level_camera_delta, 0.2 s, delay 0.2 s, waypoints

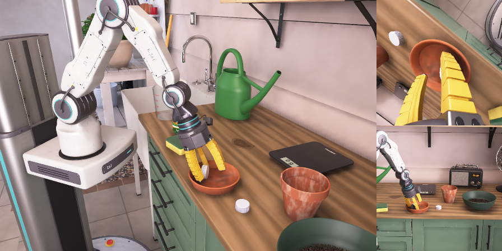R 59 445 692, 38 92 -13, -87 40 29, 57. Camera 478, 0 40 92, 100 1 0

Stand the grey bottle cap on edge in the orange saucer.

R500460480496504490499
